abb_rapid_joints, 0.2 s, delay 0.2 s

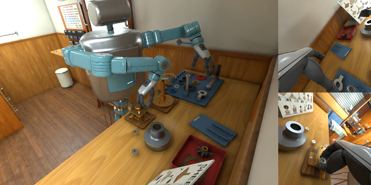R joints 101 -15 -102 74 -86 115 -3, 414 34 937, 0 0 -100, 2 -100 0, 15, tips 16 31 124, 24 61 125, 6 62 124. L joints 121 86 -98 128 75 -73 45, 445 357 1052, 0 0 -100, -100 0 0, 96, tips 15 12 123, 24 -106 124, 6 -106 125. Torso joints 278. Base. Camera 958 -231 1397, -78 33 -54, 44 89 -9
T_ROB_R: MoveAbsJ [101.3,-14.9,-101.8,73.8,-86.1,115.5,-3.4], vmax, fine, tool0;
T_ROB_R: g_MoveTo 15.4;
T_ROB_R: Set_thumb [15.8,30.8,124.2];
T_ROB_R: Set_index [24.2,60.8,124.8];
T_ROB_R: Set_middle [6.0,61.6,124.4];
T_ROB_L: MoveAbsJ [121.1,85.8,-97.9,128.2,75.1,-73.2,44.6], vmax, fine, tool0;
T_ROB_L: g_MoveTo 96.0;
T_ROB_L: Set_thumb [14.6,12.1,123.0];
T_ROB_L: Set_index [24.1,-105.9,124.2];
T_ROB_L: Set_middle [6.4,-106.3,125.1];
Set_torso [278.1];
Set_base [0.0,0.0,0.0];

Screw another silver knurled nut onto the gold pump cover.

T_ROB_R: MoveAbsJ [98.0,-13.9,-99.0,56.1,-66.5,113.8,32.7], vmax, fine, tool0;
T_ROB_R: g_MoveTo 0.3;
T_ROB_R: Set_thumb [18.9,60.3,111.9];
T_ROB_R: Set_index [21.3,47.0,119.6];
T_ROB_R: Set_middle [5.5,48.9,118.5];
T_ROB_L: MoveAbsJ [121.2,85.8,-97.8,128.4,75.2,-73.3,44.6], vmax, fine, tool0;
T_ROB_L: Set_thumb [14.7,12.1,123.2];
T_ROB_L: Set_index [24.2,-105.4,124.3];
T_ROB_L: Set_middle [6.3,-106.5,125.1];
